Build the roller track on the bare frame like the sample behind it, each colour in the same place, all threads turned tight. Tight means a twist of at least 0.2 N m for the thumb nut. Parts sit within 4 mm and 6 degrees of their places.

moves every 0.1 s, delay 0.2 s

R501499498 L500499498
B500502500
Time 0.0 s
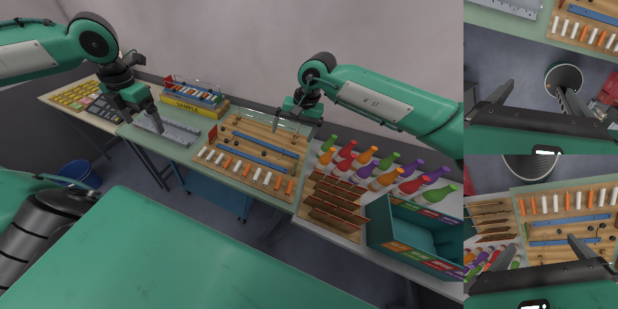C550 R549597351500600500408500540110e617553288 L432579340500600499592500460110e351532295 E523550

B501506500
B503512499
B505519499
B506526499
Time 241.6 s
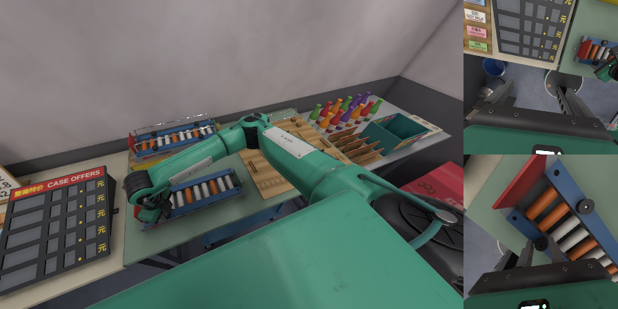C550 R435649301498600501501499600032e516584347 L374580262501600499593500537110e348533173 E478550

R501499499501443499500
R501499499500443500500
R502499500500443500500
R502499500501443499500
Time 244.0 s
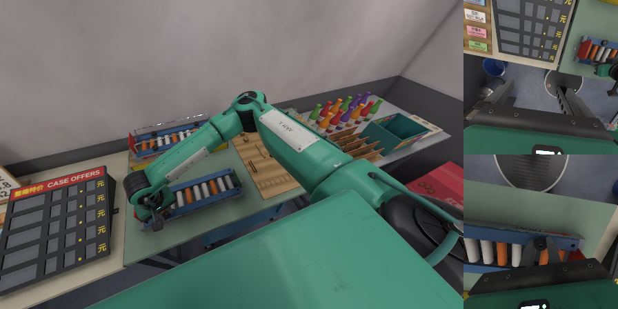C550 R435649301499600501412499453024e512571349 L374580262501600499593500537110e348533173 E478550

R501500499499558501500
R501500499499557501500
R501500499499557502500
R501500500500558502500
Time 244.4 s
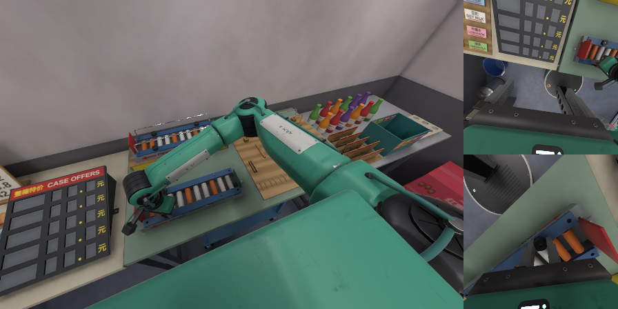C550 R435649300499600501406499534024e513576348 L374580262501600499593500537110e348533173 E478550

R501500500500558501500
R501500500500557502500
R501500499500557502500
R501500499500558502500
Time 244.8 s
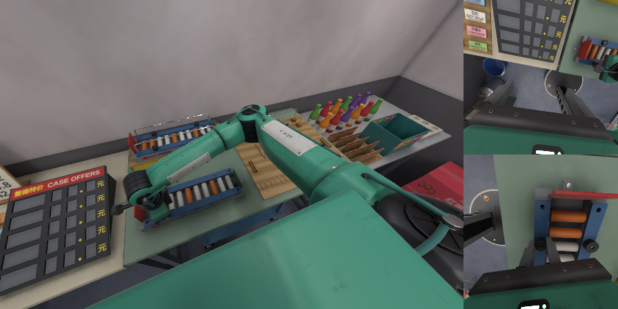C550 R435649301500600501462499592023e515582348 L374580262501600499593500537110e348533173 E478550

R501500499500558501500
R501500499500557501500
R501500499499557501500
R501500499499558501500
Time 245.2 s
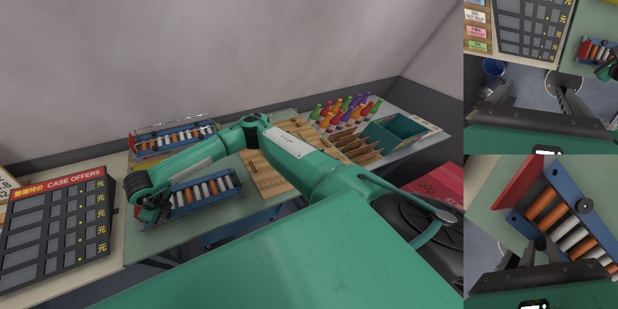C550 R435649301499600501543499590023e517590346 L374580262501600499593500537110e348533173 E478550

R501500499499558501500
R501500499499557502500
R501499499499557502500
R501499499499558502500
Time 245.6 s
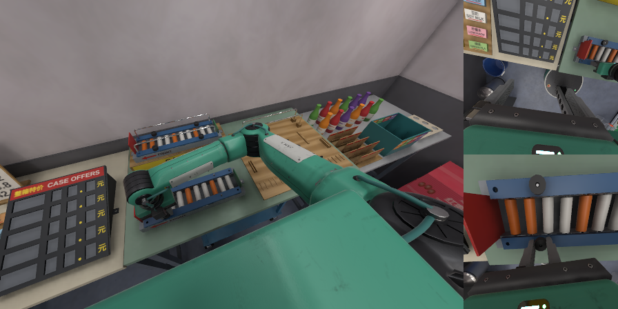C550 R436649301499600501596500528023e518598343 L374580262501600499593500537110e348533173 E478550

R500499499499558502500
R500499499499553502500
R500499499499534502500
R500499499500509502510
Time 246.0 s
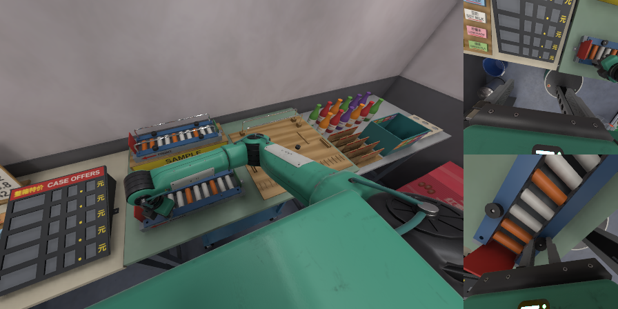C550 R436649301500600501586501448023e519607339 L374580262501600499593500537110e348533173 E478550

R500499499500479501509
R500499499500456501500
R501500499500445501500
R502499499501443500500
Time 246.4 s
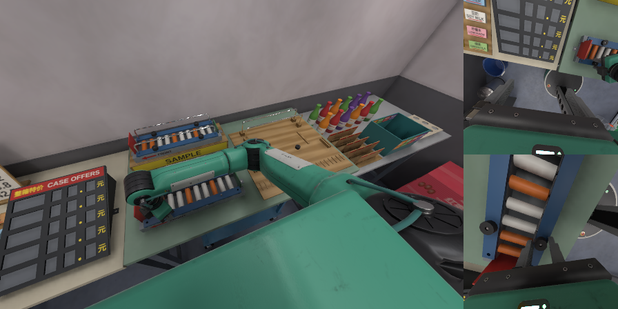C550 R435649301499600501591501459032e519604340 L374580262501600499593500537110e348533173 E478550

R502499500501442500500
R501499500500442500500
R501499500500443500500
R502499500501443500500
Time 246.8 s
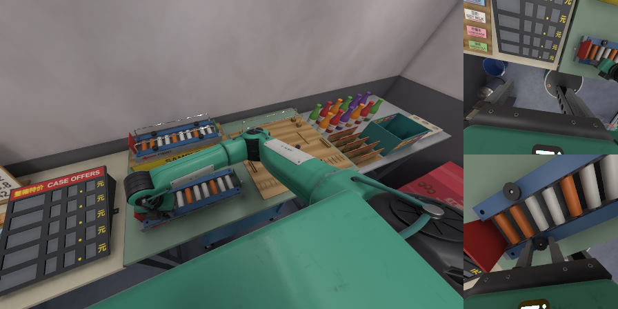C550 R435649301499600501595501530032e518595344 L374580262501600499593500537110e348533173 E478550

R502499499501443500500
R501499499501443499500
R501499499501443499500
R501499500501442500500
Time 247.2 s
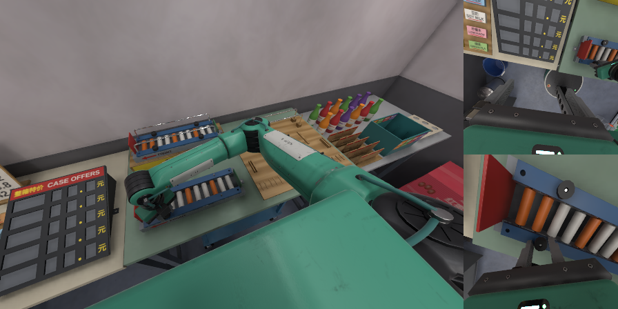C550 R435649301498600501542500591032e516587347 L374580262501600499593500537110e348533173 E478550

R501499499500442500500
R501499500500442500500
R501499499501443499500
R501499500501443499500
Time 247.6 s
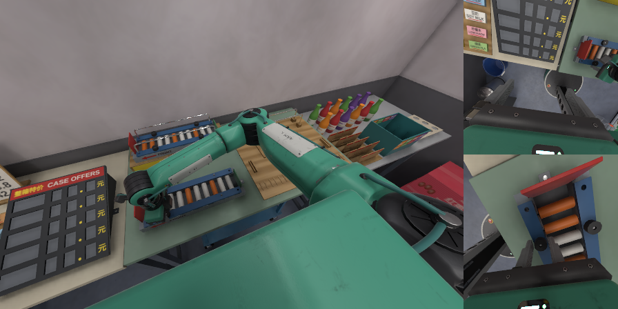C550 R435649300498600501461498592032e515581348 L374580262501600499593500537110e348533173 E478550

R501499500501443500500
R502499500500443500500
R502499500500442499500
R501499499501442499500
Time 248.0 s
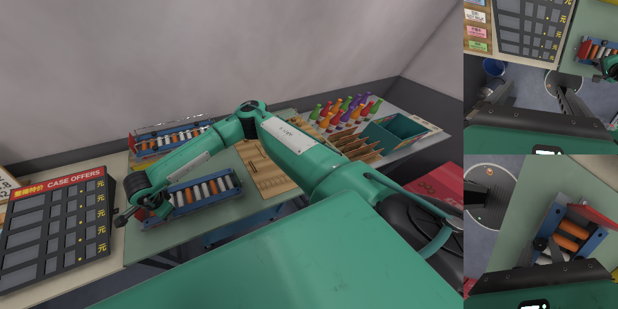C550 R435649301498600501406498533032e514575349 L374580262501600499593500537110e349533173 E478550

R501499499501443500500
R501499499501443500500
R502499500501442499500
R502499500501442499500
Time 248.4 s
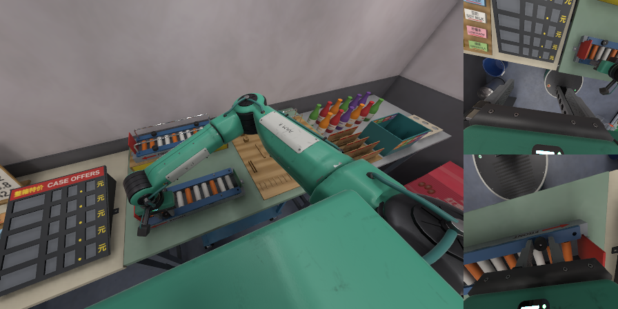C550 R435649301498600501412499452032e512570349 L374580262501600499593500537110e348533173 E478550

R501499499500443499500
R501499499500447500500
R501499500500466500500
R502499500500490500483
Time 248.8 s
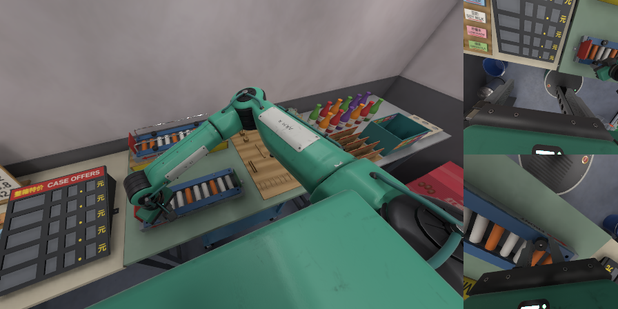C550 R435649300499600501476501403032e511566348 L374580262501600499593500537110e348533173 E478550

R501499499500519500500
R501499499500541500500
R501499500500551501500
R501499500500553501500
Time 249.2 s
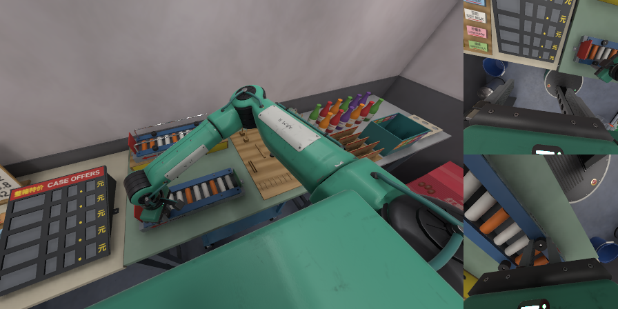C550 R435649300499600501477500403024e511567348 L374580262501600499593500537110e348533173 E478550

R501499500499553501500
R501499500499553501500
R501499500499552501500
R501499499499552501500
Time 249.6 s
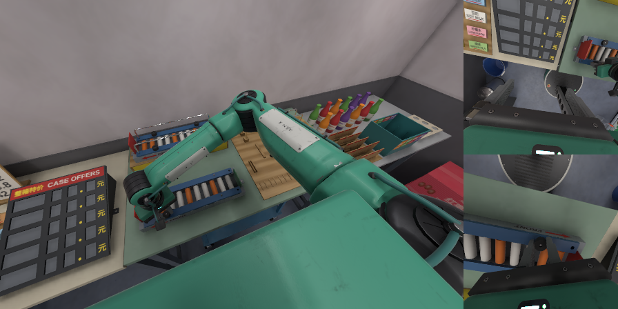C550 R436649301499600501416500446023e512571349 L374580262501600499593500537110e348533173 E478550

R501499499499553502500
R501499499500553502500
R501499499500553502500
R501499499500553502500
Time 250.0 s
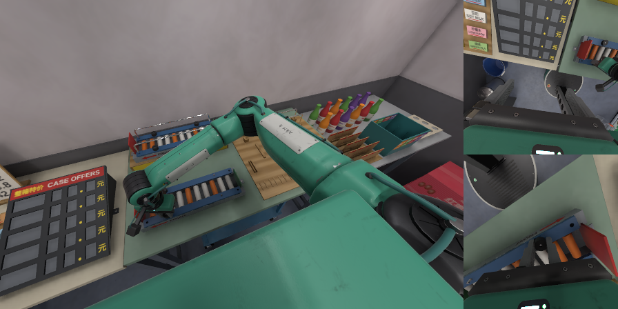C550 R436649300499600501402499519023e513575348 L374580262501600499593500537110e349533173 E478550

R501499500500553502500
R501499499500553502500
R501499499500553501500
R501499499500552501500
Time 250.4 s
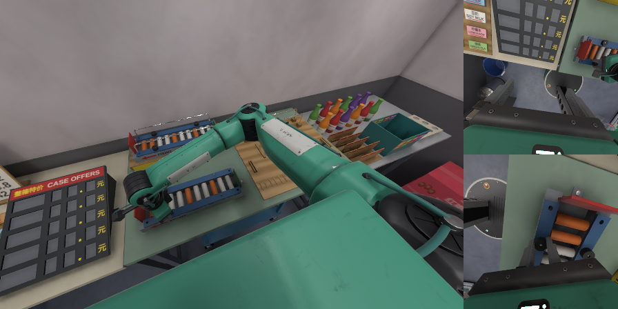C550 R436649300499600501443499582023e515581348 L374580262501600499593500537110e349533173 E478550

R501499499499552501500
R501499499499553501500
R501499499499553501500
R501499499499549502500
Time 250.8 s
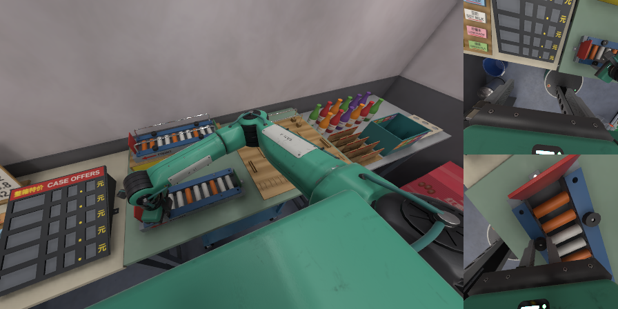C550 R436649301499600501515499599023e516587347 L374580262501600499593500537110e349533173 E478550

R501499499500531502500
R501499499500513501500
hold
hold
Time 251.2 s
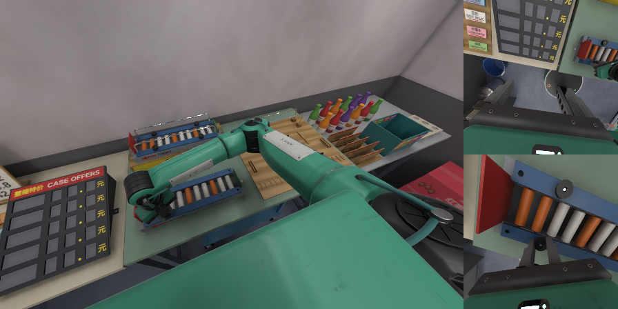C550 R436649300499600501565500576023e517591345 L374580262501600499593500537110e348533173 E478550

R501499499499523501500
R501499499499545501500
R501499499499555501500
R501499499499552501500
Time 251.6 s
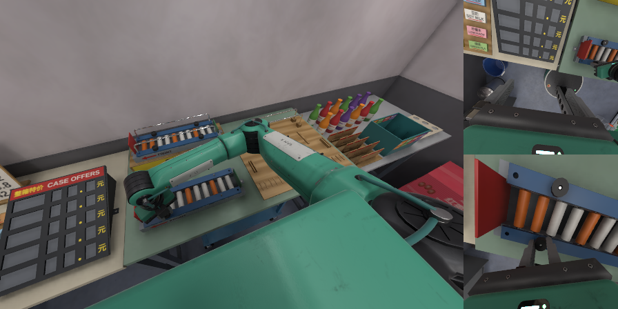C550 R435649301499600501579500561024e518594345 L374580262501600499593500537110e348533173 E478550

R501500499499534501500
R501500499500514501500
hold
hold
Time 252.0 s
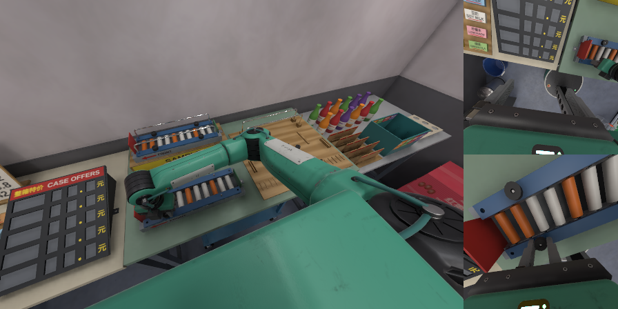C550 R435649300498600501600502508024e519599343 L374580262501600499593500537110e348533173 E478550

R501500500499522500500
R501500500499543500500
R501500499499554501500
R501500499500553501500
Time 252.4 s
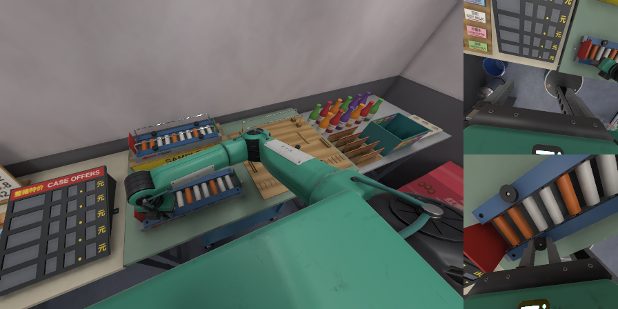C550 R436649301499600501599501487024e519602341 L374580262501600499593500537110e348533173 E478550

R501500499500535501500
hold
hold
hold
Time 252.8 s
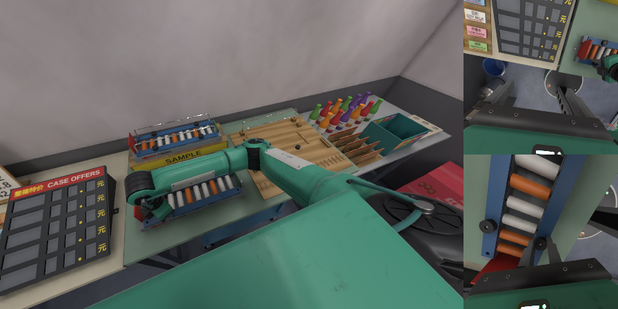C550 R435649301499600501576502434024e520608339 L374580262501600499593500537110e348533173 E478550

R501499500500500500510
R501499500500500500508
hold
hold
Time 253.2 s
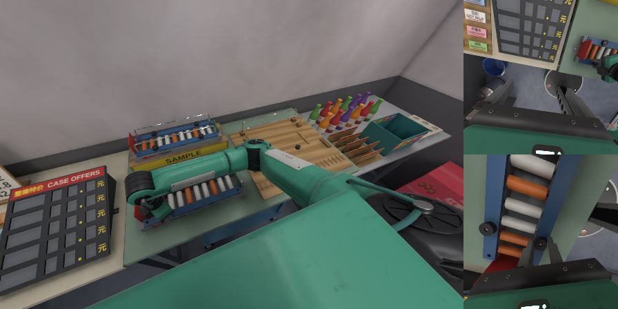C550 R435649301499600501575501434032e520608338 L374580262501600499593500537110e348533173 E478550

R501496499
R501489499
R505482502500498501500
R511475506500494501503
R519477512500489500506
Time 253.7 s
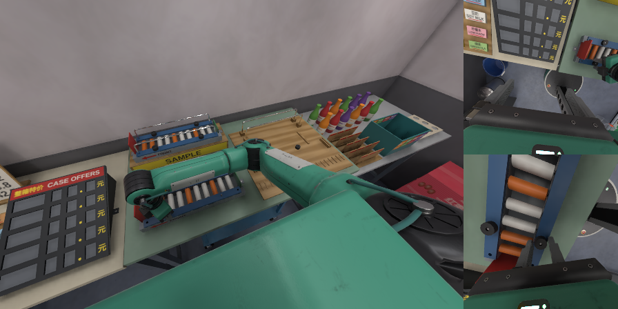C550 R435647301499600501575502434032e520606339 L374580262501600499593500537110e348533173 E478550

R527486517500484500500
R531493521500481500503
R533496522500481500500
R532496522500481500500
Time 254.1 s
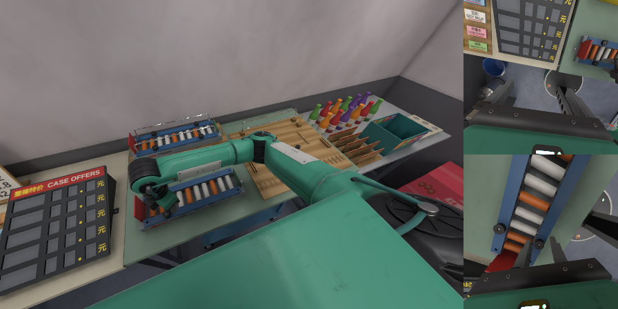C550 R444639306498600501586502449041e530601346 L374580262501600499593499537110e348533173 E478550

R532497521500480499500
R532498520501480499500
R533498521501480500500
R533498522500481500500
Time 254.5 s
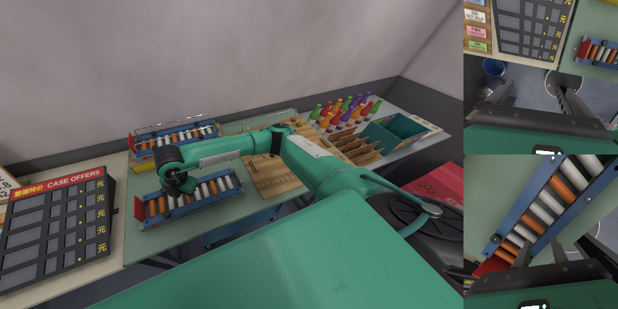C550 R457638316498600500597502476041e545597350 L374580262501600499593499537110e348534173 E478550

R532498522500481500500
R530499520500482500500
R527499517500484500500
R525499515500485500500
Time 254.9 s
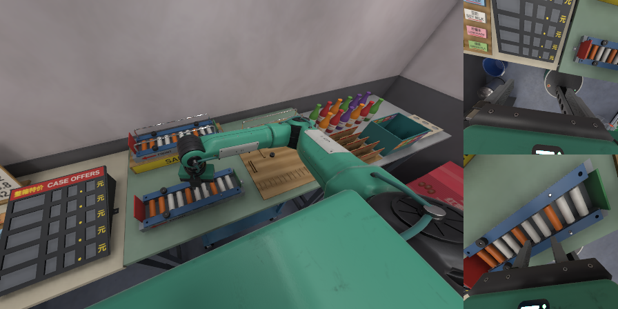C550 R470638325498600501600502504041e561592352 L373580262501600499593500537110e348534173 E478550

R524499516500485500500
R527500518500484500500
R530501520501482500500
R532501521501480499500
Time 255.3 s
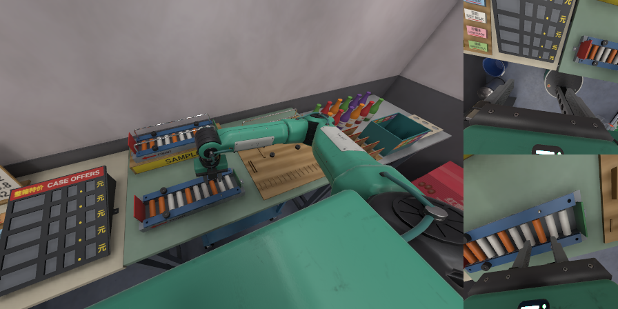C550 R480638332498600500596502526041e574588351 L373580262501600499593499537110e348534173 E478550

R532501521500480499500
R532502521500481500500e533486492
R532502521500481500500
R532502521500480500500
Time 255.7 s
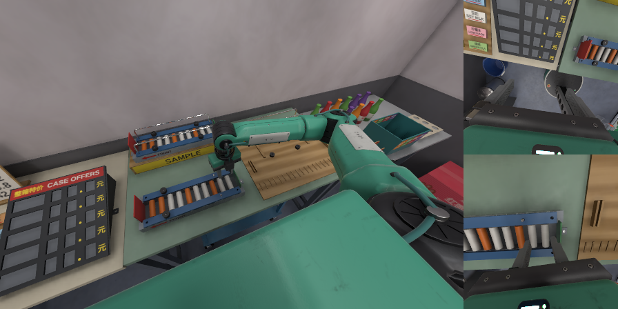C550 R493638341499600500585501552041e588583348 L373580262501600499593500537110e348534173 E478550

R532503521500480500500
R532503521501480500500
R532504521501480500500
R532504521500480500500
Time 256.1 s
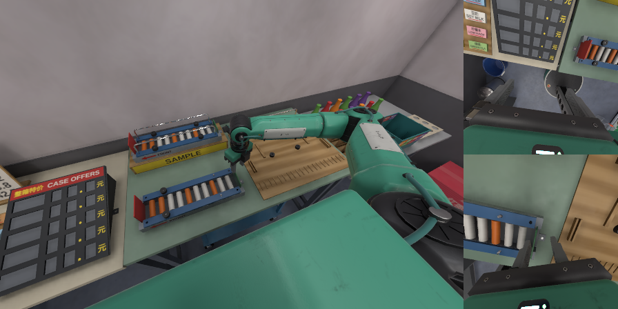C550 R508640351499600500564501577041e601579343 L373580262501600499593500537110e348534173 E478550

R532505521500480500500
R532505521500481500500
R532505521501481499500
R532505521501480500500
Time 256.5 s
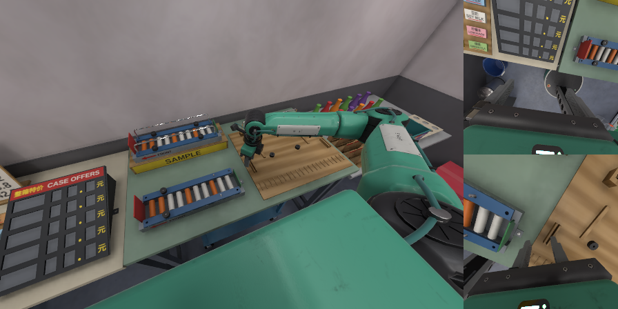C550 R519642359499600500543501590041e611576337 L373580262501600499593500537110e348534173 E478550

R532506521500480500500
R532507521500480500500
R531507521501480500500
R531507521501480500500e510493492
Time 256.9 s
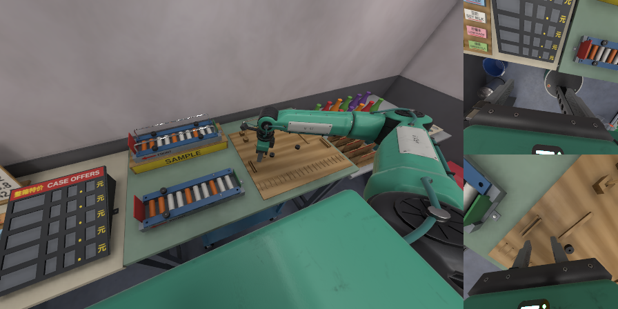C550 R533645368499600500515500599041e619574332 L373580262501600499593500537110e348534173 E478550

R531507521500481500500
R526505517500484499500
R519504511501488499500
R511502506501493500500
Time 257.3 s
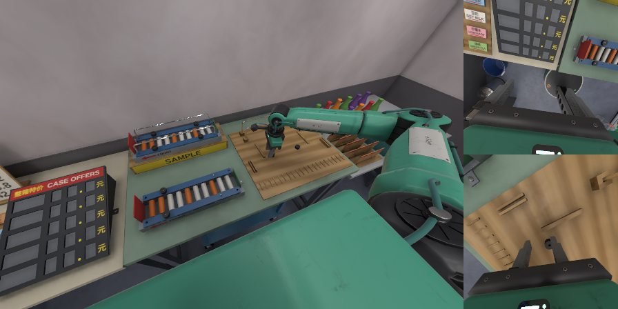C550 R546648377499600500488500599041e623572328 L373580262501600499593500537110e348534173 E478550

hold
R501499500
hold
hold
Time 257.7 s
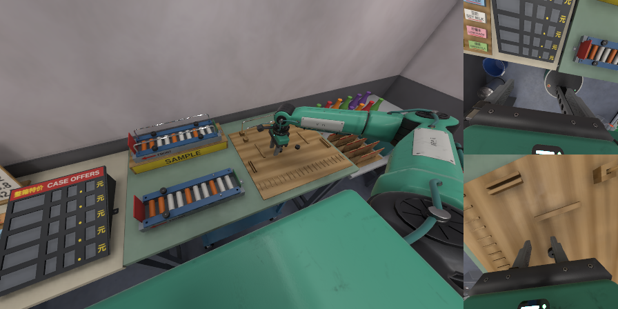C550 R550649380499600501479499598041e624572327 L373580262501600499593500537110e348534173 E478550

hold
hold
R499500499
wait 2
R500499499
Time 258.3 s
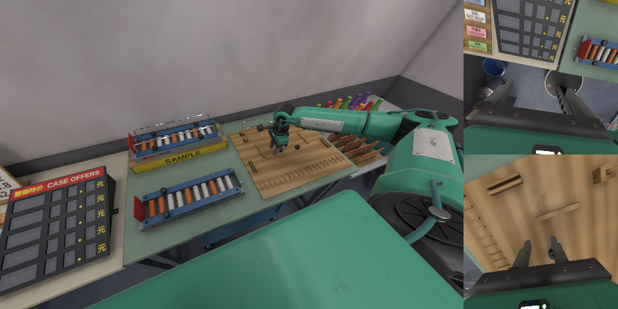C550 R549649380500600501479499598041e623572327 L373580262501600499593500537110e348534173 E478550

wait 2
R503497501
R506496503
R514497509
R521499513
R525499516
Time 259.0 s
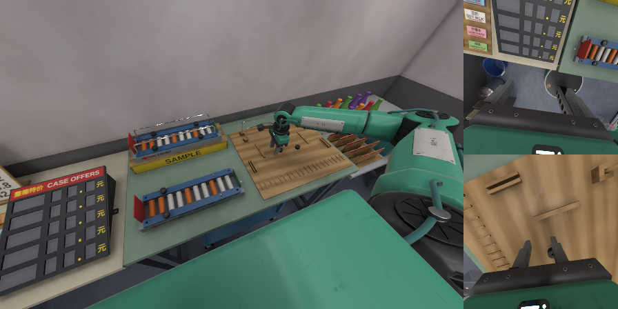C550 R551648381500600501479499598041e624571327 L373580262501600499593500537110e348534173 E478550

R524499515
R517501511
R510502506
R504501502
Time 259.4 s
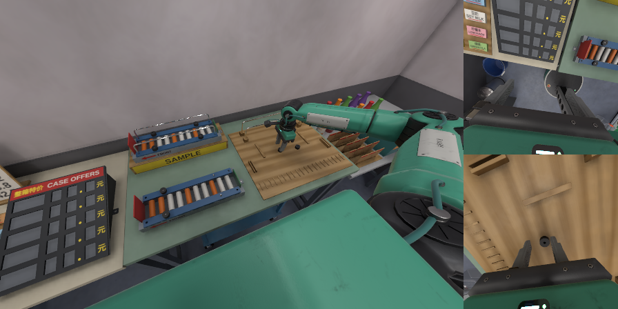C550 R560648388499600500479499598041e626571325 L373580262501600499593500537110e348534173 E478550

hold
hold
R500503499
R500508499
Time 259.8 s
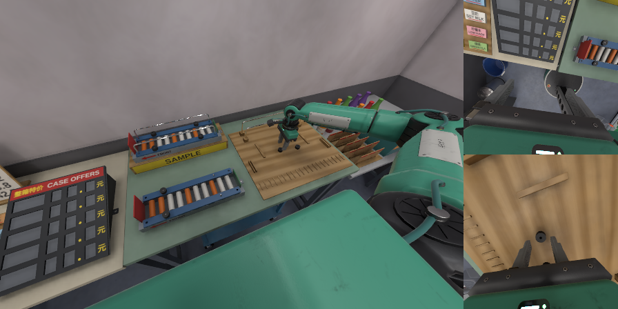C550 R562649389499600501479499598041e626571325 L373580262501600499593500537110e348534173 E478550

R500514499
R500516499
R501515499
R501511499
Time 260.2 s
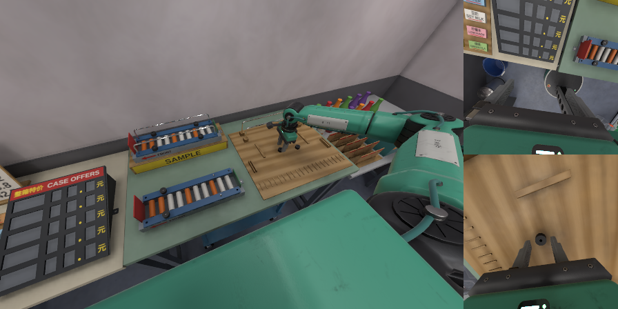C550 R562654389500600501479499598041e625572325 L373580262501600499593500537110e348534173 E478550

R500506499
hold
hold
hold
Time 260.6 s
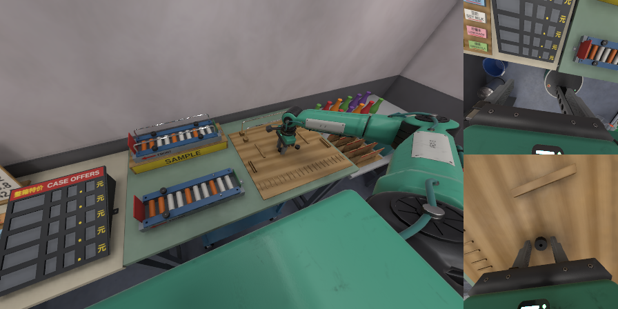C550 R562658389500600501479499598041e625573326 L373580262501600499593500537110e348534173 E478550

R500499499500500500474
hold
hold
hold
R500495499
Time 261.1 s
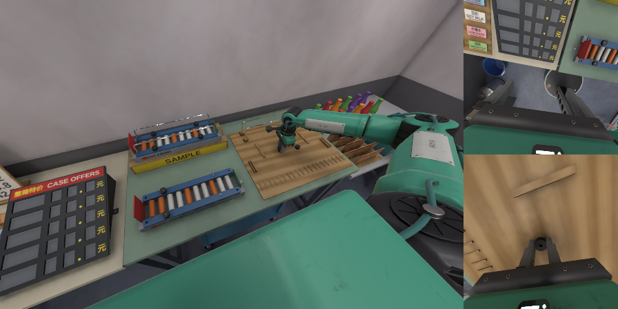C550 R562658389500600501479499598023e625573326 L373580262501600499593500537110e348534173 E478550

R500489499500499500500
R496483497500496500500
R489479494500490500500
R484480491500485500500
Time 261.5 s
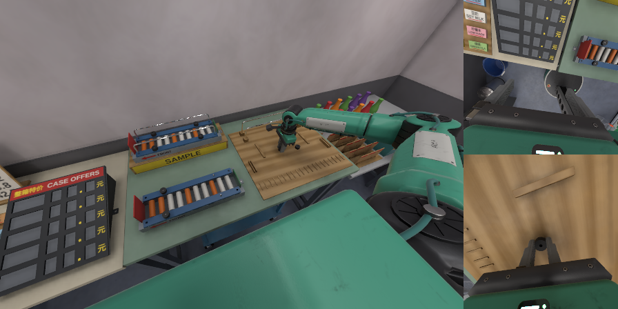C550 R561654388500600500477499597023e625572325 L373580262501600499593500537110e348534173 E478550

R480486489500482500500
R479491487500481500500e493496508
R478492488500481500500e493497508
R478492488500481500500
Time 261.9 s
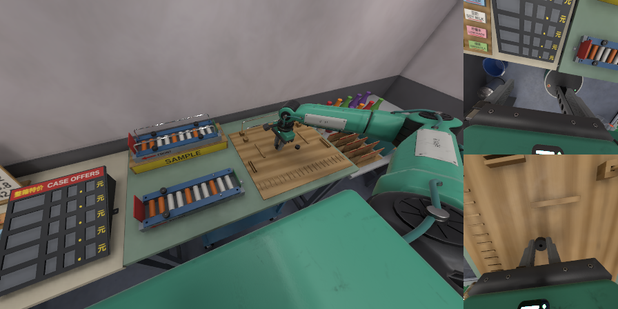C550 R553648384500600501454499589023e624571327 L373580262501600499593500537110e348534173 E478550

R479493487500481500500
R479493488500481500500
R478493488500480500500
R479494488500481500500
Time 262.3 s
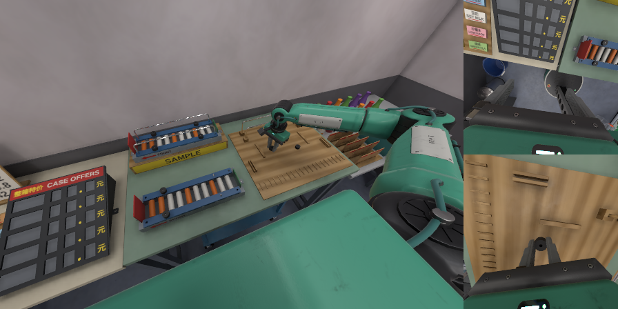C550 R544645379500600501431499572023e621571330 L373580262501600499593500537110e348534173 E478550

R479494488500481500500
R479494488499481500500
R478494488499481500500
R478494488500481500500
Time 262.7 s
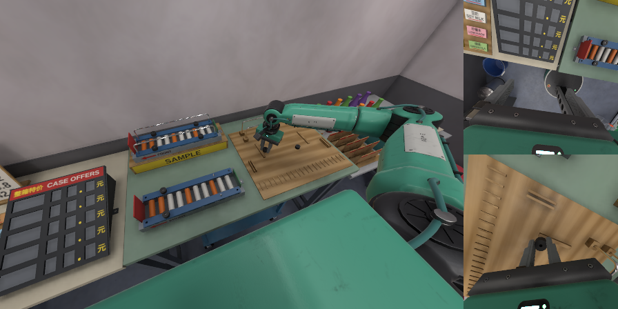C550 R535643375500600500413500550023e617572333 L373580262501600499593500537110e348534173 E478550

R479495488500481501500
R479495487500481501500
R479496487500481500500
R479496488500481500500
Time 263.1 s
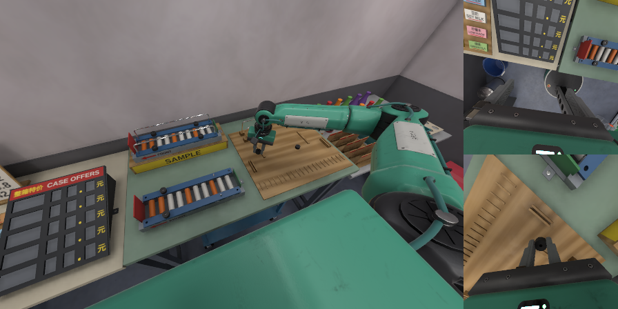C550 R526641370499600500403499524023e612572337 L373580262501600499593500537110e348534173 E478550

R479496488500481500500e484499511
R479496488500481500500e484498511
R479496488500481500500
R479497488500481500500
